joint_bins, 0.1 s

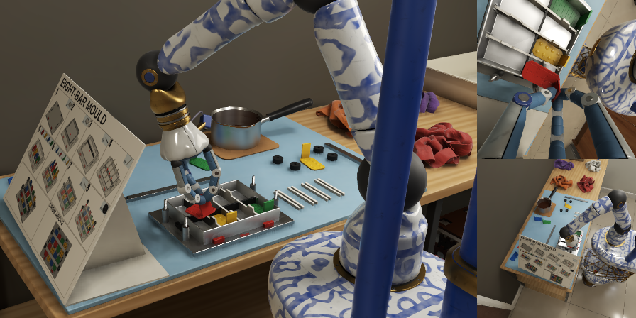R joints -30 21 7 109 -5 70 -139, 345 188 115, -24 -24 -94, -97 6 23, 0, tips 0 -8 146, 5 5 144, -6 5 144. Torso joints 446. Base. Camera -595 789 701, 74 -53 -41, -57 -82 4

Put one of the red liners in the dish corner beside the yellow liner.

128 126 128 132 128 126 128 46 128 128 128 129 128 129 127 128 129 128 128 128 128
